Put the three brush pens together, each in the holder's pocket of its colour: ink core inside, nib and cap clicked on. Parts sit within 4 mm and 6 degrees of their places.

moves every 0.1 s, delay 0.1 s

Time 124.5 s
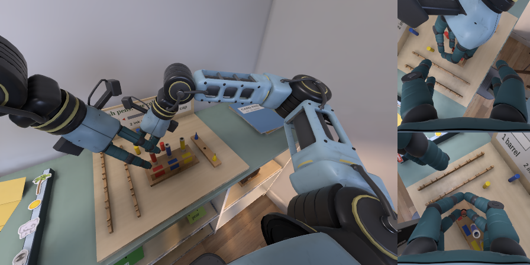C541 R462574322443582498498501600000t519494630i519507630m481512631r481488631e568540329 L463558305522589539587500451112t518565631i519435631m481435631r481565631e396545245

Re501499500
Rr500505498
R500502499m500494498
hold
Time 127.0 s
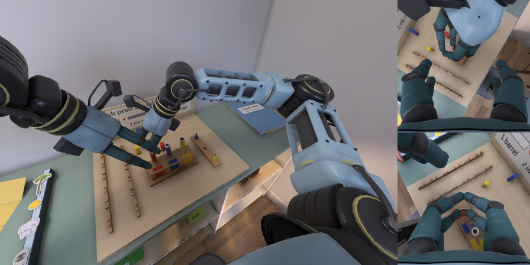C541 R463573323443582498498501600000t519494630i519507630m481512631r481488631e569540328 L463558305522589539587500451112t518565631i519435631m481435631r481565631e397545245

R500504499
R500504499
R500504499
hold
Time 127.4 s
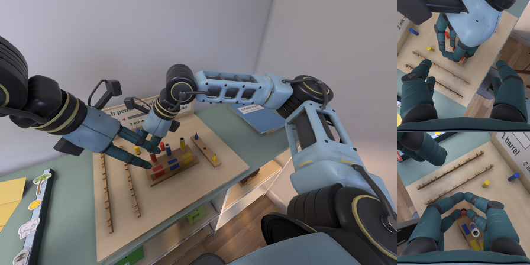C541 R463574323443582498498501600000t519494630i519507630m481512631r481488631e569541328 L463558305522589539587500451112t518565631i519435631m481435631r481565631e396545245

hold
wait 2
R500501499
R500503499
R500506499
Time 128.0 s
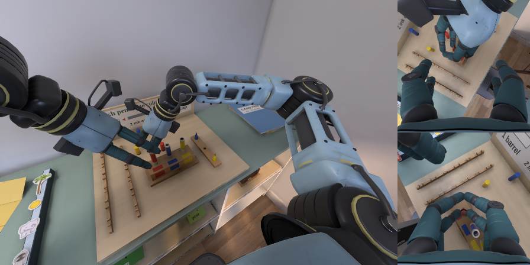C541 R463575323443582498498501600000t519494630i519507630m481512631r481488631e569541328 L463558305522589539587500451112t518565631i519435631m481435631r481565631e396545245

R500508499
R500510499
R500511499
R499512499
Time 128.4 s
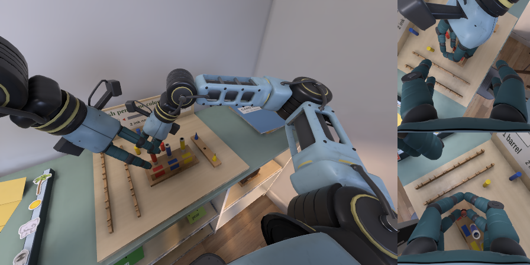C541 R462576323443582499498501600000t519494630i519507630m481512631r481488631e569542329 L463558305522589539587500451112t518565631i519435631m481435631r481565631e396545245

R499513499
hold
R499511500
R499506500
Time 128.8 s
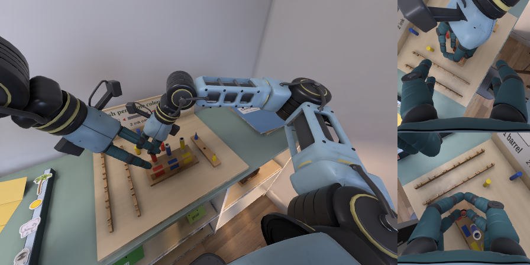C542 R460578321443582499498500600000t519494630i519507630m481511630r481488630e567543327 L461558303521589540587500452112t518565631i519435631m481435631r481565631e395546242

R500501500
R500498500
R501496499
R501496499
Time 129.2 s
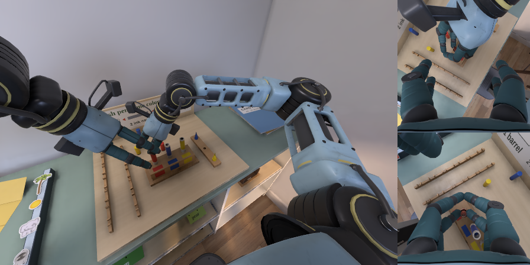C542 R460577321444582498497501600000t519494630i519507630m481511631r481488631e567542327 L461559303522589539587500452112t518565631i519435631m481435631r481565631e395546242

hold
hold
hold
hold
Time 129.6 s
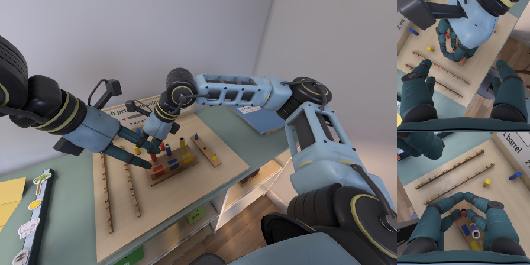C541 R463576323443582498498501600000t519494630i519507630m481512631r481488631e569542329 L463558305522589539587500451112t518565631i519435631m481435631r481565631e396545245

hold
R500499499t500500499i500499499m500496498r500504498
Rt500491501i500507501m500504500r500496500
Rt500482501i500517501m500513500r500488500
Rt500480501i500519501m500515500r500485500
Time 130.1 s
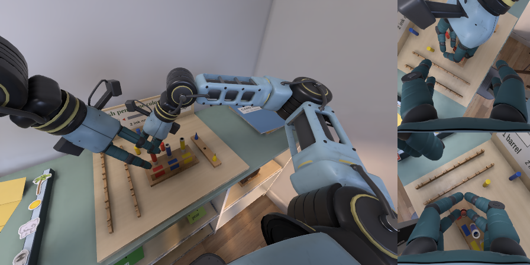C541 R463576323443582498498501600004t519490631i519510631m481513631r481486631e569542329 L463558305522589539587500451112t518565631i519435631m481435631r481565631e396545245

Rr500488500
hold
hold
hold
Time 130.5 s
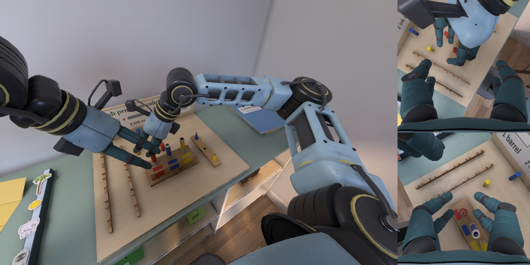C541 R463576323443582498498501600038t519473631i519527631m481527631r481473631e569542329 L463558305522589539587500451112t518565631i519435631m481435631r481565631e396545245

hold
R500499499
R501494499e501496499
R504487499e502493498
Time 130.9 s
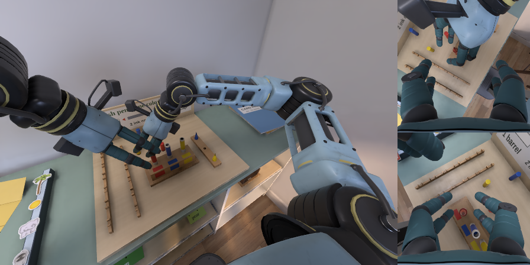C541 R463576323443582498498501600039t519472631i519527631m481527631r481472631e569542329 L463558305522589539587500451112t518565631i519435631m481435631r481565631e396545245

R509474501501502500500e507490496
R516460505501504501500e512488494
R528458516501508502500e523491490
R541468531502513503500e538500486
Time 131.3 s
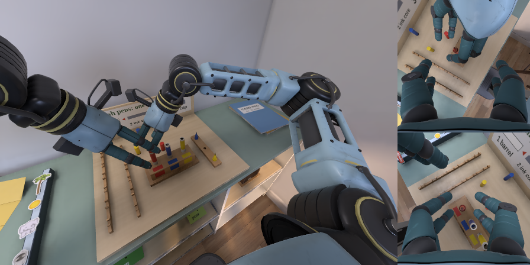C541 R466567324443582500501500600039t519472631i519527631m481527631r481472631e571539327 L463558305522589539587500451112t518565631i519435631m481435631r481565631e397545245

R552488545502518505500e549512481
R557507553502521506500e554519476
R557523556502522506500
R554533556502522507500
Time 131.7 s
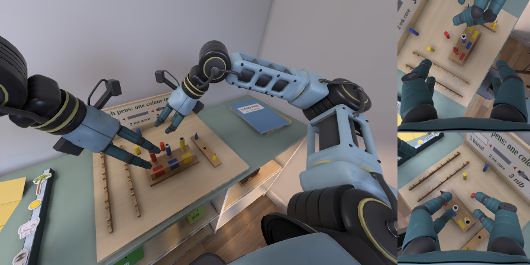C541 R481563338439579513519499598039t519472631i519527631m481527631r481472631e585540322 L463558305522589539587500451112t518565631i519435631m481435631r481565631e396545245

R549541553502521507500
R543548549502519507500
R533551542502516506500
R522551532502512504500
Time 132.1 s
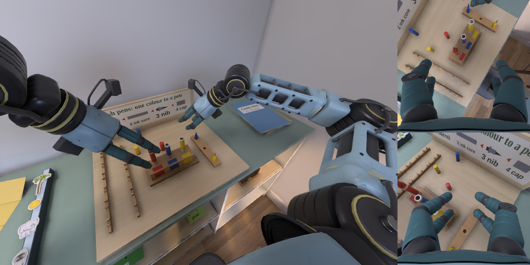C541 R496576355438573527540500592039t519472631i519527631m481527631r481472631e599548313 L463558305522589539587500451112t518565631i519435631m481435631r481565631e396545245

R512545522502508503500
R504535512501505501500
R500524506501503501500
R499514502
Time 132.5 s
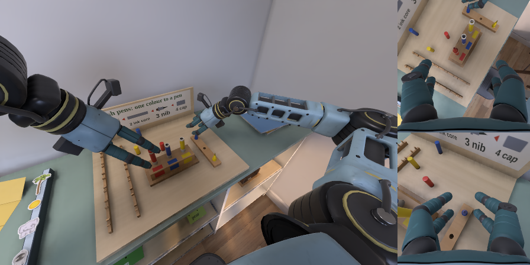C541 R500589363438571534548500588039t519472631i519527631m481527631r481472631e602552309 L463558305522589539587500451112t518565631i519435631m481435631r481565631e396545245

R499508500
hold
R499501499
hold
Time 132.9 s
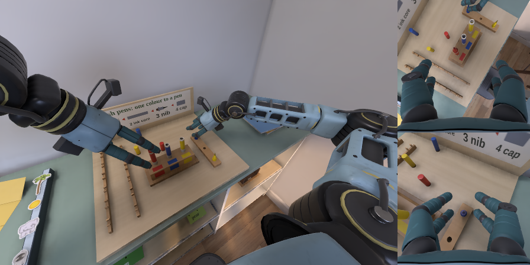C541 R500592364438570535549500587039t519472631i519527631m481527631r481472631e602553310 L463558305522589539587500451112t518565631i519435631m481435631r481565631e396545245

hold
hold
R499505499t500506500i500494500m500495500r500505500
R497511500500500499500
R497517500t500506500i500494500m500495500r500505500
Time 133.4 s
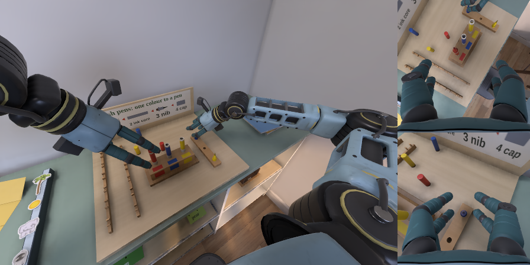C541 R499593364438570535549500587034t519475631i519525631m481525631r481474631e602553310 L463558305522589539587500451112t518565631i519435631m481435631r481565631e396545245

R497519500t500506500i500494500m500495500r500505500
R498516499t500506500i500494500m500495500r500505500
R499511498t500506500i500494500m500495500r500505500
Rt500506500i500494500m500495500r500505500
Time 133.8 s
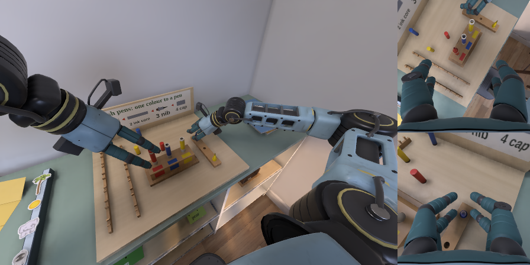C541 R499599364439571535549500587019t519483631i519518631m481520631r481480631e601554311 L463558305522589539587500451112t518565631i519435631m481435631r481565631e396545245

Rt500506500i500494500m500495500r500505500
R500500499t500506500i500494500m500495500r500505500
Rt500506500i500494500m500495500r500505500
Rt500506500i500494500m500495500r500505500
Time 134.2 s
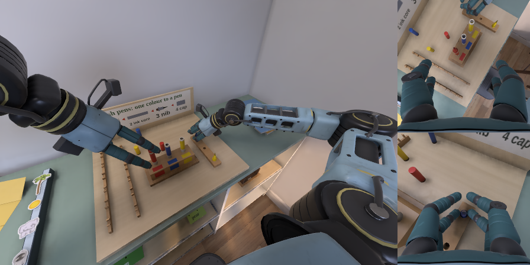C541 R499600364439571535549500587005t519490631i519511631m481514631r481485631e601554311 L463558305522589539587500451112t518565631i519435631m481435631r481565631e396545245

Rt500505500i500494500m500495500r500505500
Rt500502499i500497499m500497499r500502499
Rt500504497i500492496m500491496r500508496
Rt500504497
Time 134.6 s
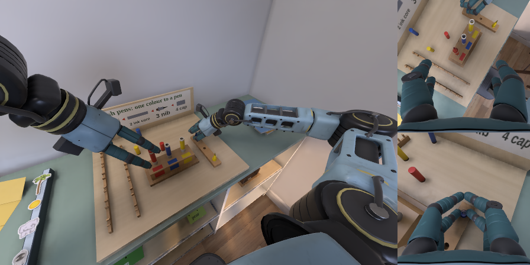C541 R499600364439571535549500587000t519494632i519508632m481512632r481487632e601554311 L463558305522589539587500451112t518565631i519435631m481435631r481565631e396545245

Rt500502499i500497498m500496498r500505498
hold
hold
hold
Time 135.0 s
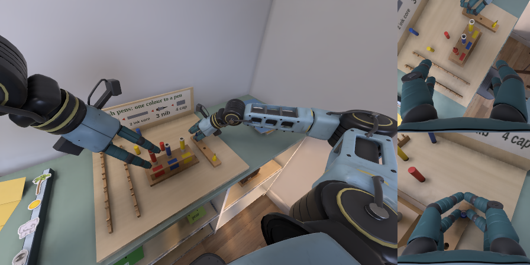C541 R499600364439571535549500587000t519494631i519507631m481512631r481488631e601554311 L463558305522589539587500451112t518565631i519435631m481435631r481565631e396545245

R499497499
R499494499
R500488499
R499481497500499500500
R497468492500497500500
R494455485500493499500
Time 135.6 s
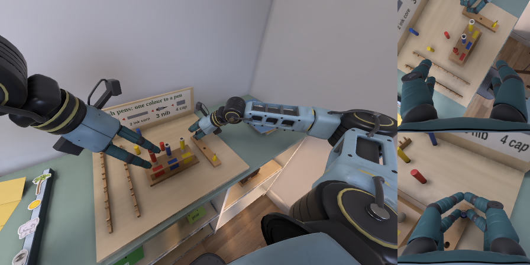C541 R499597364438571535549500587000t519494631i519507631m481512631r481488631e601553311 L463558305522589539587500451112t518565631i519435631m481435631r481565631e396545245

R489445475500489499500
R485441465500484499500
R480443456499481499500
R477449449499478499500e489485509
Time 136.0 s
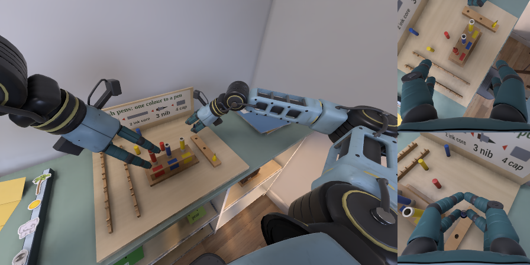C541 R497585359437571530542499591000t519494631i519507631m481512631r481488631e601551311 L463558305522589539587500451112t518565631i519435631m481435631r481565631e396545245

R475460445499476500500
R473471444500476501500
R474487449500478501500
R475499458500481501500
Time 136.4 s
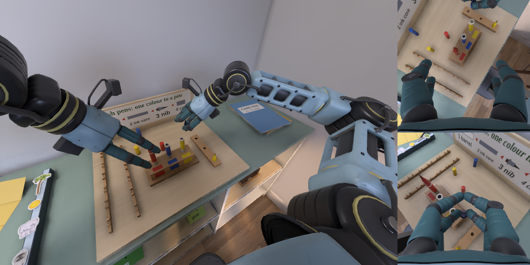C541 R489569342432572512518500598000t519494631i519507631m481512631r481488631e597547314 L463558305522589539587500451112t518565631i519435631m481435631r481565631e396545245

R480508470500486501500
R485511481500491501500
R491509490
R494507495
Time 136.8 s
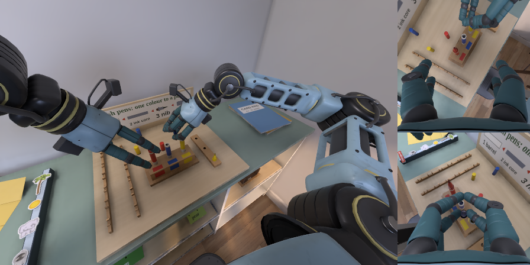C541 R482569331430571501501500600000t519494631i519507631m481512631r481488631e594546317 L463558305522589539587500451112t518565631i519435631m481435631r481565631e396545245

R497504497500499501500
R498502498
hold
hold
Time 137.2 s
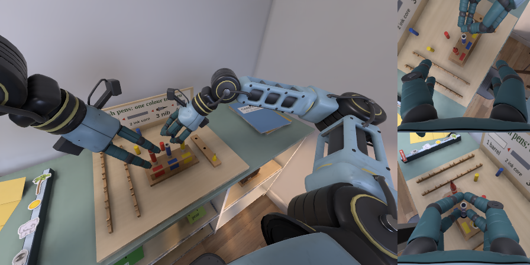C541 R480571330429571499499500600000t519494631i519507631m481512631r481488631e593547318 L463558305522589539587500451112t518565631i519435631m481435631r481565631e396545245

hold
R491500499
R484501498
R480502498
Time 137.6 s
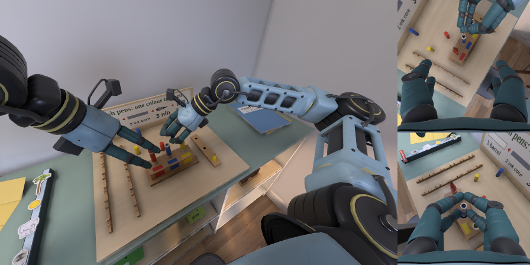C541 R480571330429571499499500600000t519494631i519507631m481512631r481488631e593547318 L463558305522589539587500451112t518565631i519435631m481435631r481565631e396545245

R483503498
R489503498500500500500
R495502499
R498503499
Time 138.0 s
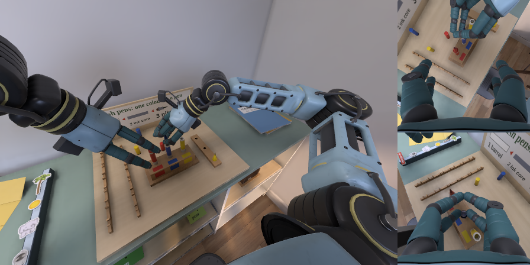C541 R474572330429571499499500600000t519494631i519507631m481512631r481488631e588546321 L463558305522589539587500451112t518565631i519435631m481435631r481565631e397545245

R500503499
R500504499
R500503499
hold
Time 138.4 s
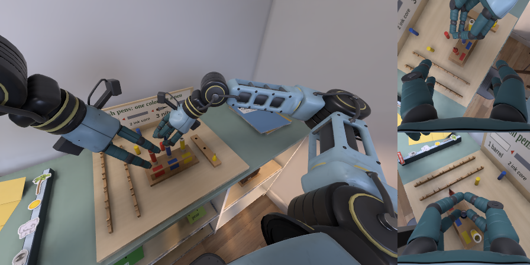C541 R474573330429571499499500600000t519494631i519507631m481512631r481488631e588546321 L463558305522589539587500451112t518565631i519435631m481435631r481565631e396545245

R500501498
hold
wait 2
R500501499
R500503499
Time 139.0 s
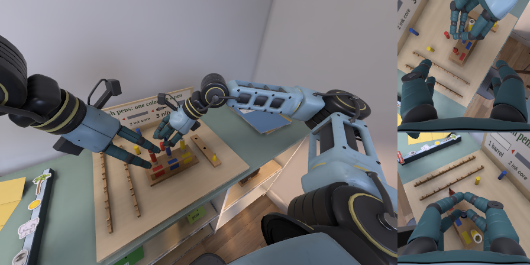C541 R474574330429571499499500600000t519494631i519507631m481512631r481488631e588547321 L463558305522589539587500451112t518565631i519435631m481435631r481565631e396545245

R499506499
R499508499
R499510499
R499511499
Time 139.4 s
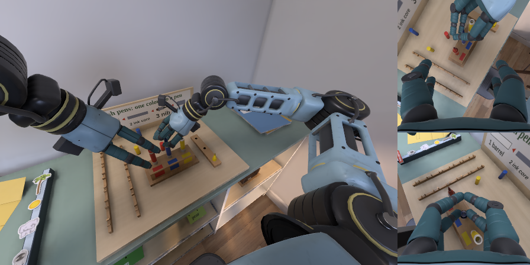C541 R474576330429571499499500600000t519494631i519507631m481511631r481488631e588547321 L463558305522589539587500451112t518565631i519435631m481435631r481565631e396545245

R499512499r500504499
R499513499
hold
hold
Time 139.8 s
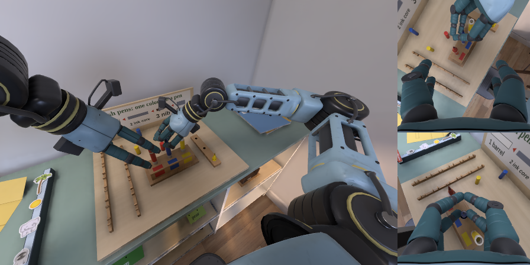C542 R472577328429570499498499600000t519494631i519507631m481512630r481488630e586548320 L461558303521589540587501451112t518565631i519435631m481435631r481565631e395546243

R499506500
R500500500
R501489499
R502486497
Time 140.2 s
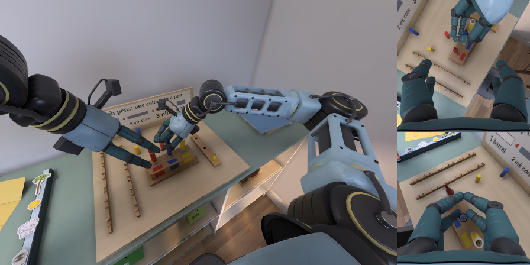C542 R474578330430571499499500600000t519494631i519507631m481511631r481487631e588548321 L463558305522589539587500451112t518565631i519435631m481435631r481565631e397545245

hold
hold
Rt500503499i500496498m500496499r500503499
Rr500503499
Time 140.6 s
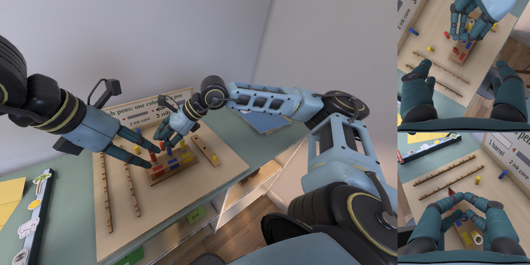C541 R474575330429571499499500600000t519494631i519507631m481510630r481490630e588547321 L463558305522589539587500451112t518565631i519435631m481435631r481565631e396545245

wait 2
R501499499t500500499i500498499m500499499r500501499
Rt500491500i500507500m500507500r500494500
Rt500482501i500517501m500515501r500485501
Rt500480501i500519501m500517501r500484501
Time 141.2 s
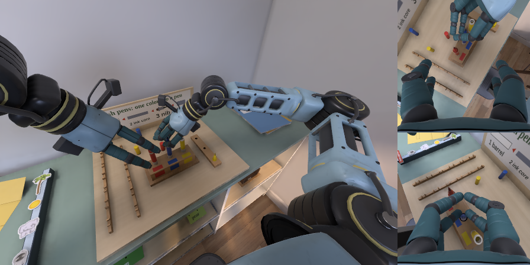C541 R474575330429571499499500600004t519490630i519510630m481512630r481487630e588547321 L463558305522589539587500451112t518565631i519435631m481435631r481565631e396545245

R500499499i500515500
Rr500493500
hold
hold
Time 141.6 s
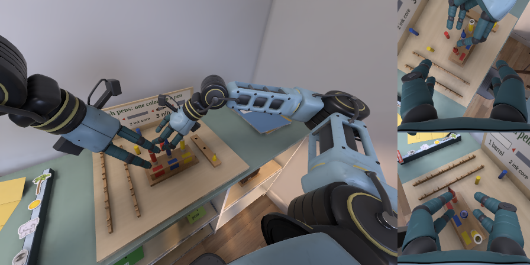C541 R474575330429571499499500600038t519473631i519527631m481527631r481473631e588547321 L463558305522589539587500451112t518565631i519435631m481435631r481565631e396545245

hold
R500499498
R501495498
R504488498
R512481499501497498500
R524477500502491496500
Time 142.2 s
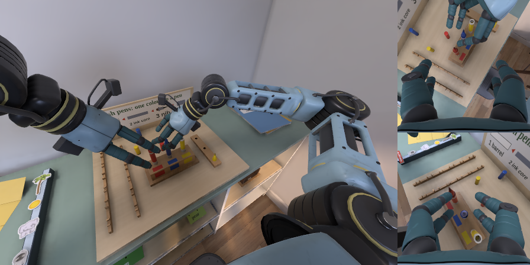C541 R474574330429571499499500600039t519472631i519528631m481527631r481472631e588547321 L463558305522589539587500451112t518565631i519435631m481435631r481565631e396545245

R539483501503483494500
R552498502503475492500
R561515502503469491500
R565527502503466491500
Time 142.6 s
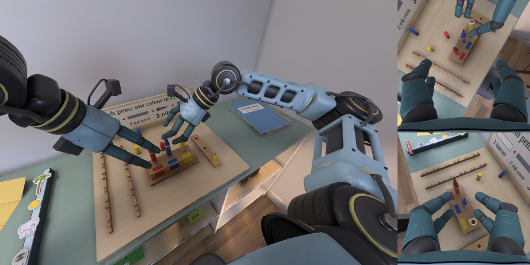C541 R484569330434574492485498599039t519472631i519528631m481527631r481472631e593547318 L463558305522589539587500451112t518565631i519435631m481435631r481565631e396545245

R564534502502465492500
R561537501502466493500
R554538501501469494500
R544536499500474495500
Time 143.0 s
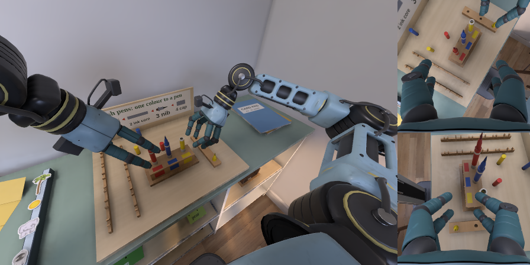C541 R504578331447580473451497587039t519472631i519528631m481527631r481472631e600550312 L463558305522589539587500451112t518565631i519435631m481435631r481565631e396545245

R532532498499480496500
R520527498499486497500
R511520497500491498500
R505513498
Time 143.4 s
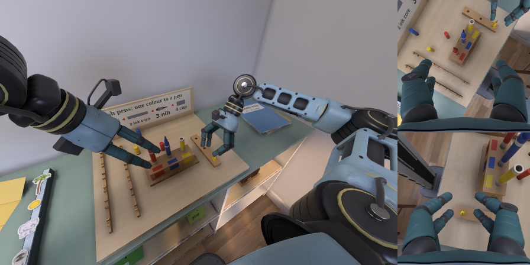C541 R516589331458582461431500573039t519472631i519528631m481527631r481472631e602552309 L463558305522589539587500451112t518565631i519435631m481435631r481565631e396545245

R502507498
hold
R500501499500500500500
hold
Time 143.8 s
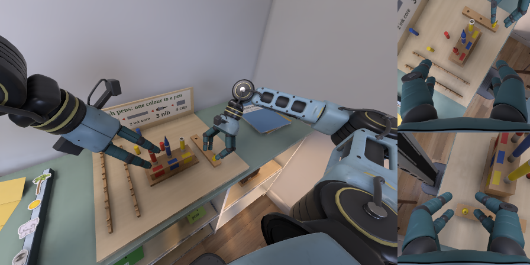C541 R518592330460582459428500570039t519472631i519528631m481527631r481472631e602553309 L463558305522589539587500451112t518565631i519435631m481435631r481565631e396545245

hold
hold
R498506498t500506500i500495500m500494500r500505500
R498513499
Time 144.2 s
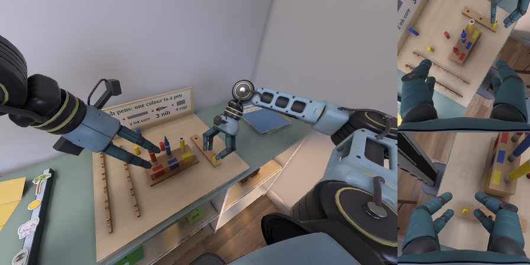C541 R518593330460582459428500570039t519472631i519528631m481527631r481472631e602553309 L463558305522589539587500451112t518565631i519435631m481435631r481565631e396545245

R497519499t500506500r500505500
R498519499t500506500i500496500m500494500r500505500
R498516499t500506500i500496500m500494500r500505500
R499511499t500506500i500496500m500494500r500505500
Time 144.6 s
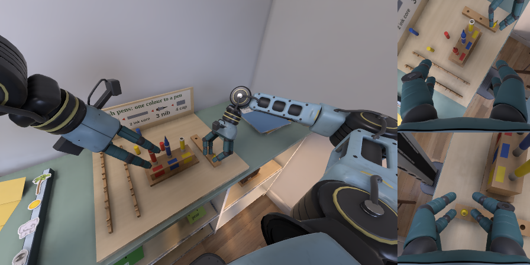C541 R517598330460582459428500570027t519479631i519523631m481521631r481478631e602553310 L463558305522589539587500451112t518565631i519435631m481435631r481565631e396545245

Rt500506500i500496501m500494500r500505500
Rt500506500i500496501m500494500r500505500
Rt500506500i500495500m500494500r500505500
Rt500506500i500494500m500494500r500505500
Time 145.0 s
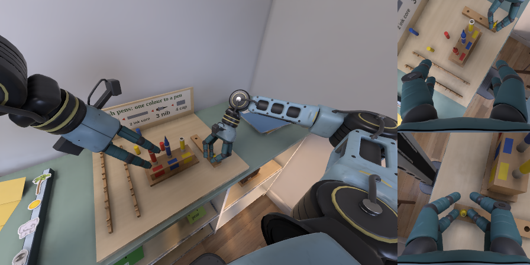C541 R517600330460582459428500570013t519488631i519518632m481513631r481484631e602554310 L463558305522589539587500451112t518565631i519435631m481435631r481565631e396545245

Rt500506500i500494500m500494500r500505500
Rt500505500i500494500m500499500r500501500
Ri500494500m500500499
Ri500494500
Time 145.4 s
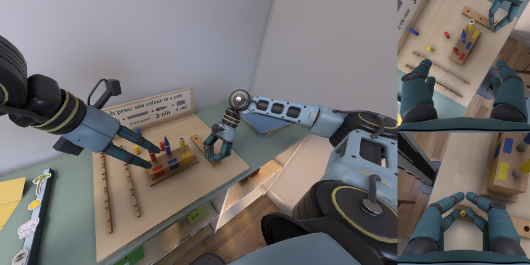C541 R517600331460582459428500570001t519494631i519512631m481511632r481486632e602554310 L463558305522589539587500451112t518565631i519435631m481435631r481565631e396545245

Ri500494500
Rt500504498i500496498m500493498r500506498
Rt500505498i500495497m500492498r500507498
Ri500496497
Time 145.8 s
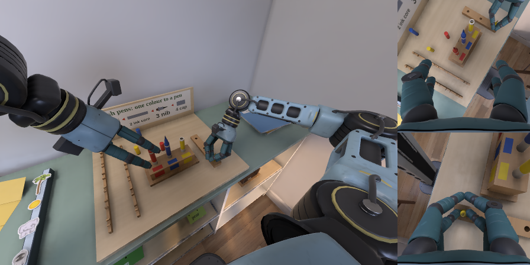C541 R517600330460582459428500570000t519495631i519508632m481511631r481487631e602554310 L463558305522589539587500451112t518565631i519435631m481435631r481565631e396545245

Rr500506498
hold
hold
R500498498
R500495498
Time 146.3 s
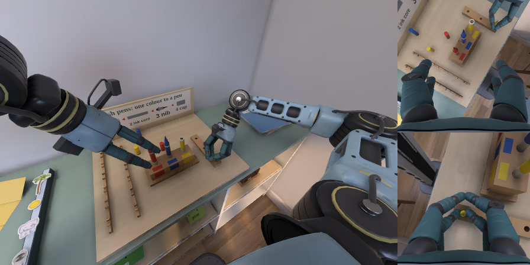C541 R517600330460582459428500570000t519496631i519509631m481510632r481487632e602554310 L463558305522589539587500451112t518565631i519435631m481435631r481565631e396545245

R500488498
R499481499t500502499
R494468501500504500500i500496498
R486456503501509500500e494490506 Le501500500
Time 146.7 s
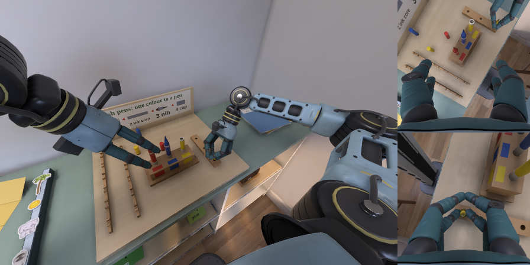C541 R517597330460582459428500570000t519496631i519509631m481510632r481487632e602554310 L463558305522589539587500451112t518565631i519435631m481435631r481565631e396545245

R474448506501517500500
R464445509501523499500
R457448511500526500500
R454454511500527500500
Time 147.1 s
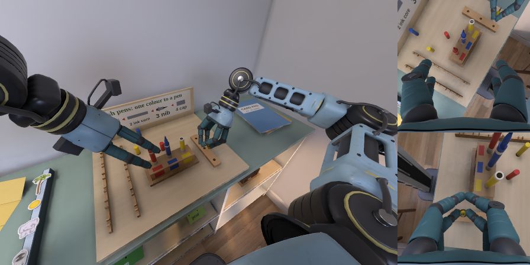C542 R507582331455583467441500581000t519496631i519509631m481510632r481487632e598551310 L462558302521589539587500452112t518565631i519435631m481435631r481565631e395546242

R456465510500525501500
R460475507500522502500
R468488504500517502500
R477498501500511502500
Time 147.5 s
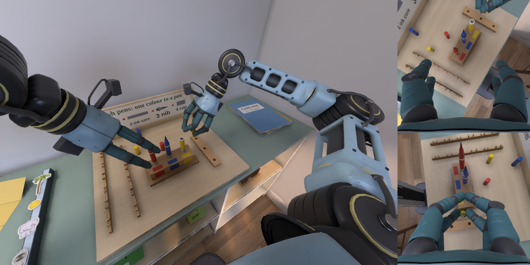C541 R495571337447583480465500594000t519496631i519509631m481510632r481487632e593547318 L463558305522589539587500451112t518565631i519435631m481435631r481565631e396545245

R486503499
R492504498500503501500
R496503498
hold
